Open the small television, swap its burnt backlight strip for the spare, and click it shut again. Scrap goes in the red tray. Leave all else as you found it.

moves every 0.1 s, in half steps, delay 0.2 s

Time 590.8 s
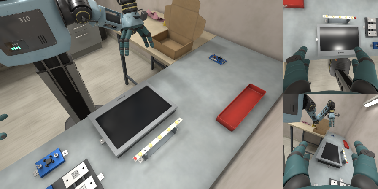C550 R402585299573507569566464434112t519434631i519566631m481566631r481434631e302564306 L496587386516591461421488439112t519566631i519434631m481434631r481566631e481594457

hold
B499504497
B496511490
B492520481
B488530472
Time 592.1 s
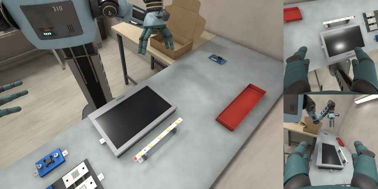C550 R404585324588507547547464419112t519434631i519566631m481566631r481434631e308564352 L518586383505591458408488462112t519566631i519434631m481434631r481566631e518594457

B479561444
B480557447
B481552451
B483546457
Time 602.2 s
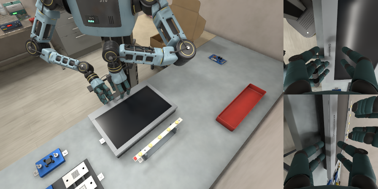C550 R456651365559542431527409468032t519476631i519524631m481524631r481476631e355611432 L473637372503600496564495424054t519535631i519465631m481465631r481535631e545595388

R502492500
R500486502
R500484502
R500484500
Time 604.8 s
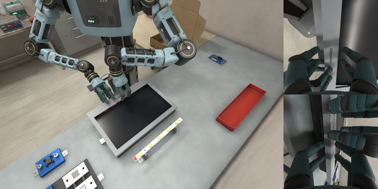C550 R457647364558542431527409468022t519479631i519518630m481518630r481479631e355609428 L473642372501600499564498424054t519535631i519465631m481465631r481535631e546596389

hold
hold
hold
hold
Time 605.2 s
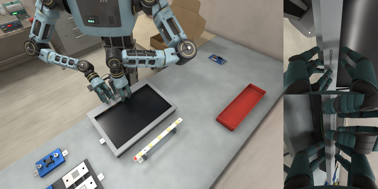C550 R457647364558542431527409468022t519479631i519518630m481518630r481479631e355609428 L473644372500600500564500423054t519535631i519465631m481465631r481535631e547597390

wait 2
L500506502502500502500
L500512500t500494500i500506500m500506500r500494500
L502516500505498503500t500498500i500502500m500502500r500498500
L502514498t500494499i500509499m500509499r500491499
Lt500495500i500505500m500505500r500495500
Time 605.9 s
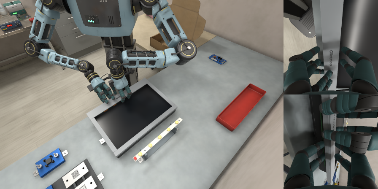C550 R457647364558542431527409468022t519479631i519518630m481518630r481479631e355609428 L473645372499600501564501423049t519532631i519467631m481467631r481532631e547597390

L500504500t500495500i500505500m500505500r500495500
Lt500495500i500501500m500500501r500500501
Lt500497499i500505499m500505499r500495499
Lt500493498i500512497m500513497r500488497
R502498502 Lt500489497i500520495m500520494r500482495
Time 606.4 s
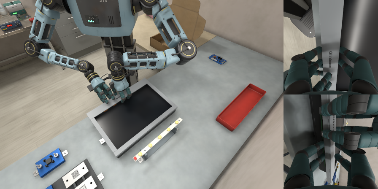C550 R457647364558542431527409468023t519479631i519518630m481518630r481479631e355609428 L473647371498600502565503424039t519527631i519472631m481472631r481527631e547597391

Li500519495r500482495
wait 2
R495500507 L500498502498500498500
R489500516 L500496502
R482502523t500498500i500502500m500502500r500498500 L500494502495500497500
R477502530t500495500i500505500m500505500r500495500 L498492502495500495500
R473502533t500494500i500509500m500509500r500494500 L498492502493500495500
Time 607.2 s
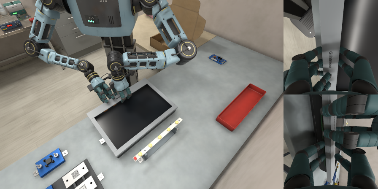C550 R457647364558542431527409468023t519479631i519518630m481518630r481479631e355609429 L473647371499600502565502424037t519526631i519474631m481473631r481526631e547597391

R473502531r500495500 L498492502493500495500
R476500528i500506500m500506500 L498492502493500495500
R482500523r500498500 L501490504495500495500
R489500516 L505476503
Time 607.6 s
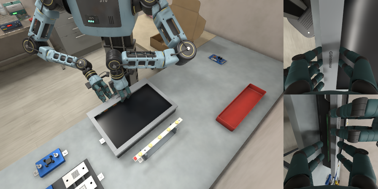C550 R453647369558542431527409468036t519473631i519525631m481525631r481474631e351608434 L473646371501600499565498424037t519526631i519474631m481473631r481526631e546597390

L514460502498496498500
L542458499498484498500
L574466495498472498500
L602480493498460498500
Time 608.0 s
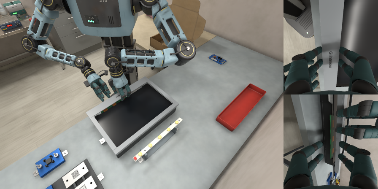C550 R450648372558542431527409468039t519473631i519528631m481528631r481472631e349607436 L474643371503600497565496424037t519526631i519474631m481473631r481526631e546596389

L618490492500454498500
L625494493500452500500
R501500504t500505500i500495500m500495500r500506500 L627498493500452498500
R505500507t500511500i500489500m500489500r500512500 L623498497500450498500
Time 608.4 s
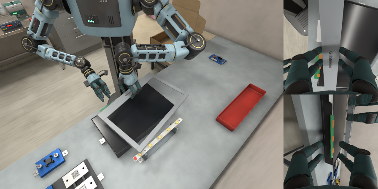C550 R450648372558542431527409468039t519473631i519528631m481528631r481472631e349607437 L488639370504600497578495438037t519526631i519474631m481473631r481526631e558590396

R515500514500500498500i500489500m500489500 L620498500500450498500
R528502522497500496500t500505499i500492499m500492499r500508498 L614498505500450498500
R538504530495500495500t500503500i500497500m500497500r500503500 L609498510500450498500
R547506537493500495500t500505499i500492498m500492498r500508498 L602498517499450496500
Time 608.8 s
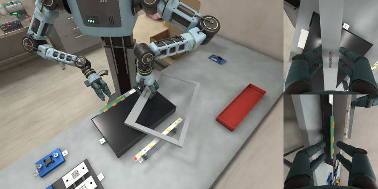C550 R451648373559542431527409468022t519481631i519520631m481520631r481481631e349608437 L508639369504600498592496462037t519526631i519474631m481473631r481526631e572578408

R554506542493500493500t500513495i500482492m500482492r500519492 L597498522499450496500
R556506543493500493500t500502499i500496499m500496499r500504499 L590498527500450498500
R556506543493500493500t500495502i500506503m500506503r500493503e544532521 L583498533500450498500
R558504543493500493500 L575500538500450498500
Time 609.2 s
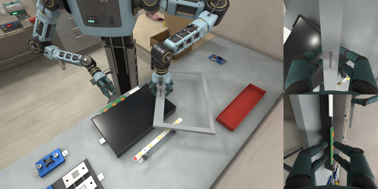C550 R459648378560538429525408471005t519489629i519510628m481510628r481491628e355613440 L525639371505600500599495489037t519526631i519474631m481473631r481526631e578563418

R558506543493500493500t500496502 L570500543500450498500
R558506545493500493500 L569500545500450498500
R558506545493500493500 L567500547500450498500
R557506539493500495500 L565500548500450498500
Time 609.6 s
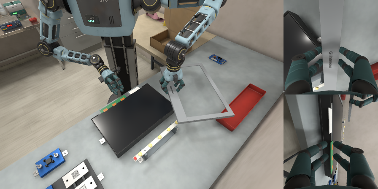C550 R468650384561533428521406475014t519484631i519515631m481515631r481485631e362618444 L538639376505600501598495518037t519526631i519474631m481473631r481526631e579548427

R556508531493500495500 L563502548500450498500e487450543
R553510513 L563518546500452498500
R546512498495498497500 L558540545500456498500
R536510486 L542566533502466500500
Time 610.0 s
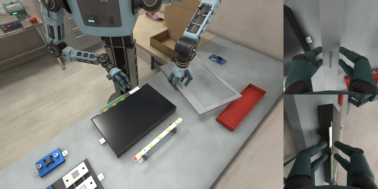C550 R478651390562528426518404479016t519484631i519516631m481516631r481484631e371622448 L549640384505600502589495544037t519526631i519474631m481473631r481526631e577537434

R527510479 L526582522
R519506481 L512582510500490498500
R513506484t500505500i500495500m500495500r500505500 L503574506500496498500
L499556504
